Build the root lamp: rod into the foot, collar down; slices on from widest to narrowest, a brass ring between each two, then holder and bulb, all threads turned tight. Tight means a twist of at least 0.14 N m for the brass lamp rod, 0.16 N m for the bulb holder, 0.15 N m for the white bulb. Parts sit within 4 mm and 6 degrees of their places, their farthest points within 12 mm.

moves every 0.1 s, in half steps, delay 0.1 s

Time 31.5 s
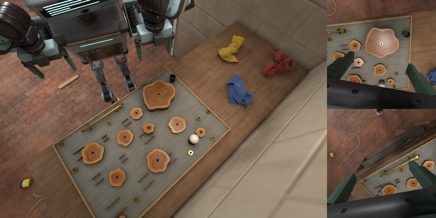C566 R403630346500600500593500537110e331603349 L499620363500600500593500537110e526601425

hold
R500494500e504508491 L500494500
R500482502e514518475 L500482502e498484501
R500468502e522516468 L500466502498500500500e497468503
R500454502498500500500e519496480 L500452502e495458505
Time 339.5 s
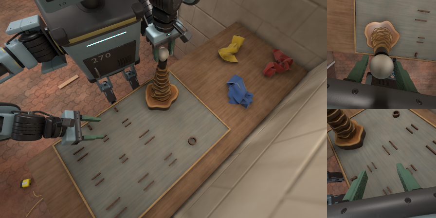C566 R446650296567571521530500405061e334610302 L507615357500600500425500434053e549562422

L500500500500388500500e472472516
L500500500500388500500e486488507
L500500500500388498500e498498500
L500500500500388498500e500500498
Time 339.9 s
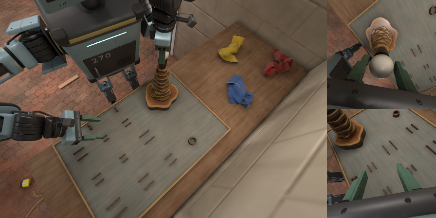C566 R446650296567571521530500405061e334610301 L507615357500600500500500400053e544557424

L500500500500396500500e500500500
L500502500500436500500
L500500500500478500500
hold
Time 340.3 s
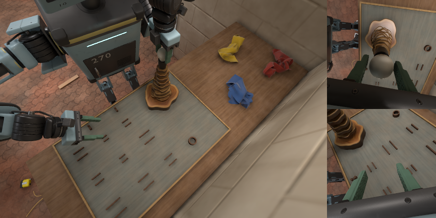C566 R446650296567571521530500405061e334610301 L507615357500600500557500418053e543557424

hold
L500500500500526500494e521518490
L500500500500554500500
L502500499500580500494
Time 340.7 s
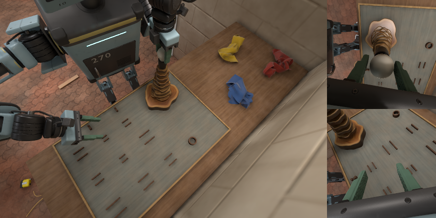C566 R446650296567571521530500405061e334610302 L506615358500600500546500411047e545558424

L500500498500600500494
L500500500500608500500
L500502500500610500494e523530483
L500502498500612502500
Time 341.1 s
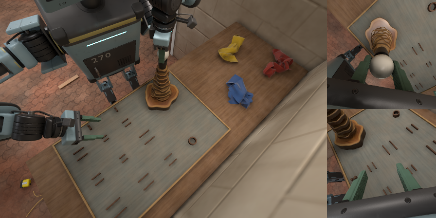C566 R446650296567571521530500405061e334610302 L507615357500600500472500404043e551565419

L500502498500612500494
L500502500500610500500e515528481
L500502498500610500500
L500502500502612500500
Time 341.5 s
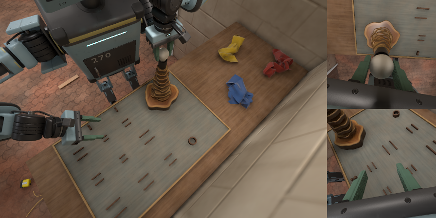C566 R446650296567571521530500405061e334610302 L507615357500600500410500457043e555572415

L500502500502612500500e513528480
L500502498500612500500
L498502500500612500500e508526481
L498502500500610500500
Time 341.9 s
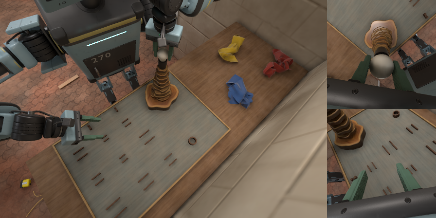C566 R446650296567571521530500405061e334610302 L506615357500600500408500540043e558579411

L500502500500610500500
L500502500500612500500e508526483
L500502500500612500500
L498502500500610500500
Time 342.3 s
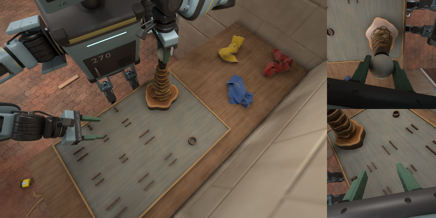C566 R446650296567571521530500405061e334610302 L506615357500600500469500595043e560585407

L500502500502612500500e503528478
L500502500502612500500
L500502500500610500500
L500502500500612500500e503530480
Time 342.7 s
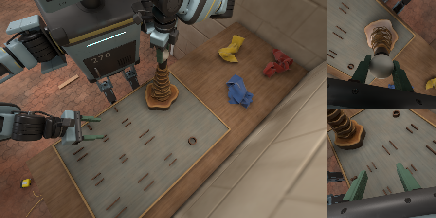C566 R446650296567571521530500405061e334610302 L506616357500600500551500586043e561591402

L500502500500612500500
L500502500500612500500e497516485
L500502500500606500500e501508496
L500502502500566500500
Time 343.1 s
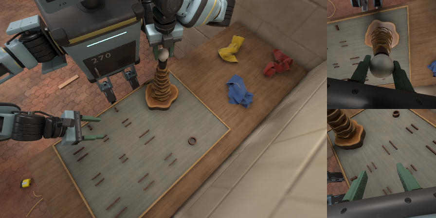C566 R446650296567571521530500405061e334610302 L506616357500600500598500520045e561597398

L500502502500524500500
hold
hold
L500500500502502500540e499492504
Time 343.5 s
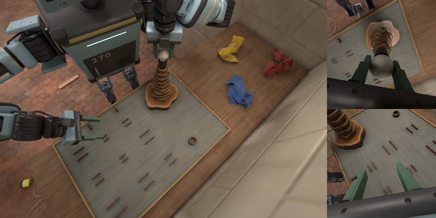C566 R446650296567571521530500405061e334610302 L506616357500600500600500502043e561597398

L500500500500502500540e500488508
L500500500500502500540e500488508
L500500500500502500531e501496504
L500500500500500500500
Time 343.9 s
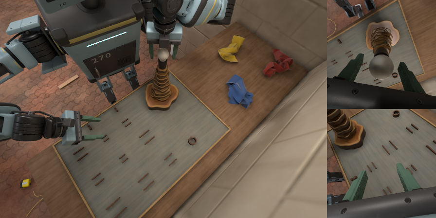C566 R446650296567571521530500405061e334610301 L506616358500600500600500500080e561596399

hold
hold
Le501492506
L500484500e497472514
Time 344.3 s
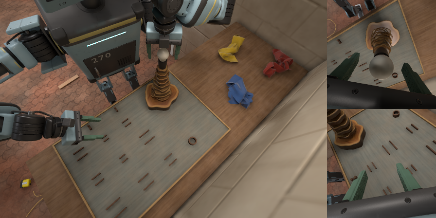C566 R446650296567571521530500405061e334610302 L506616357500600500600500501089e561596399

L500460500e491448522
Re500500500 L506440508e487434536
L520430521e487430555
L538440540e497444575
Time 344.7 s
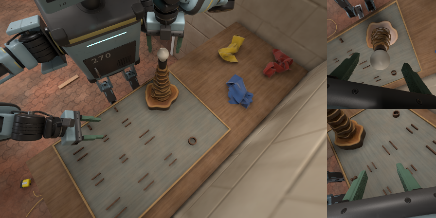C566 R446650296567571521530500405061e334610301 L508606359500600500600500501089e559586404

L560466561e512472597
L570484570e522500600
L567492567e522518581
L553494555e513514567
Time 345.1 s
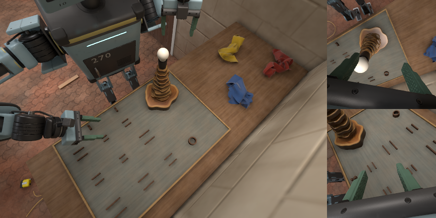C566 R446650296567571521530500405061e334610301 L521599372499600500600501501089e561579424

L538494542e503502558
L525496526e498496543
hold
hold
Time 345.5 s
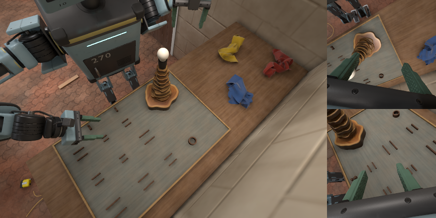C566 R446650296567571521530500405061e334610302 L528598380499600500600501501089e563580437

hold
L500500500
hold
hold
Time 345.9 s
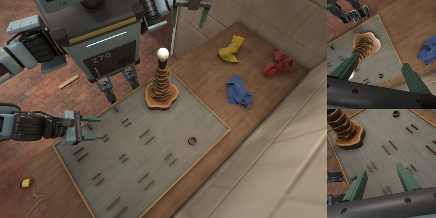C566 R446650296567571521530500405061e334610302 L528598380500600500600500501089e563580437

hold
hold
hold
hold
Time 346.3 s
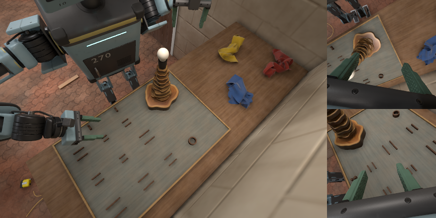C566 R446650296567571521530500405061e334610302 L528598380500600500600500501089e563580437

hold
hold
hold
hold
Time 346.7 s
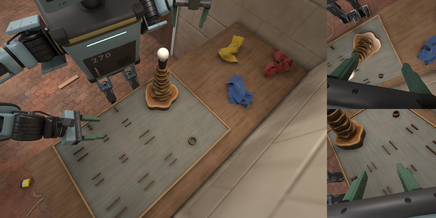C566 R446650296567571521530500405061e334610302 L528598380500600500600500501089e563580437

done
